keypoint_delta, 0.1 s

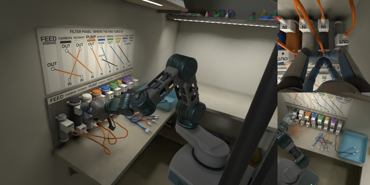R -223 416 687, -78 43 46, -62 -65 -44, 4, tips 0 -15 155, 15 0 155, 0 8 152, -8 0 152. Base. Camera 1472, 3 40 92, 100 -8 0

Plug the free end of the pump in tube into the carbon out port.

R485495513500502498505508502t500531477i456500459m500463464r537500464 B500500500
